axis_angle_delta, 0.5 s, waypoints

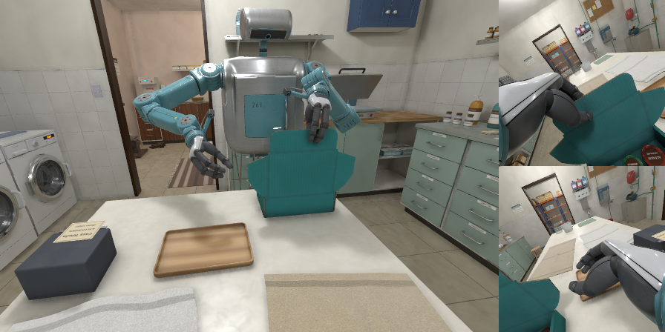R 578 -208 164, 45 76 -47, 86 -51 0, 29, tips 15 24 124, 21 69 125, 4 69 125. L 588 30 236, 33 -26 -91, -94 1 -34, 12, tips 16 -33 125, 21 -59 126, 4 -60 125. Base. Camera 1155 -210 384, -93 11 -35, 13 99 -2

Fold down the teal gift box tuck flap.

right position: 0.0 0.0 0.0; gripper: 2.9; thumb: 0.0 -0.1 0.0; index: 0.1 0.0 0.0; middle: 0.0 0.0 0.0
left position: -1.4 0.0 -0.2; rotation: 0.00 -1.00 0.00 12.5; gripper: 0.0; thumb: 0.0 -1.1 -0.1; index: 0.0 1.1 -0.1; middle: 0.0 0.8 -0.1
base: 0.0 0.0 0.0
